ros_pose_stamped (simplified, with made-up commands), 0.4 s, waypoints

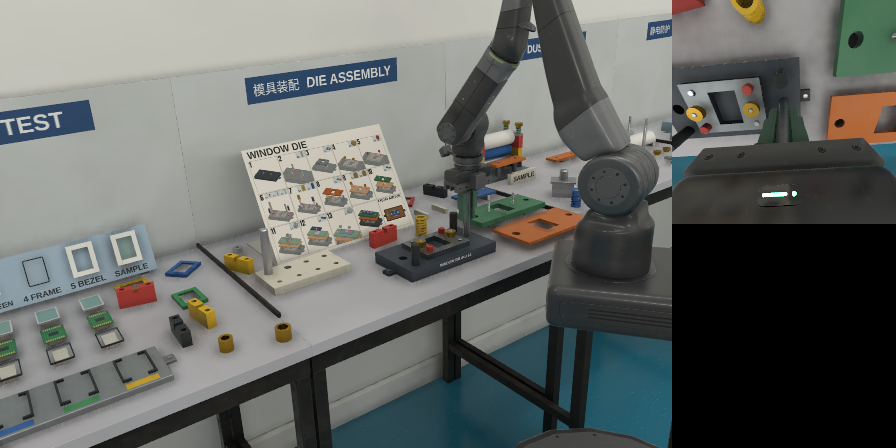R 378 -172 85, 0 0 -100, -58 -81 0, 16. Base. Camera 127 1200 600, 38 -86 -35, -92 -38 -7
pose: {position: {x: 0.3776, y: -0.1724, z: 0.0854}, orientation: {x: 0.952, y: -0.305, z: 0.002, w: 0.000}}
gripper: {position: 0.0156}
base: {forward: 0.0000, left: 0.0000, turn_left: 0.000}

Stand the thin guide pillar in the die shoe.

pose: {position: {x: 0.3778, y: -0.1718, z: 0.0802}, orientation: {x: 0.952, y: -0.305, z: 0.002, w: 0.001}}
gripper: {position: 0.0000}
base: {forward: 0.0001, left: -0.0001, turn_left: 0.000}
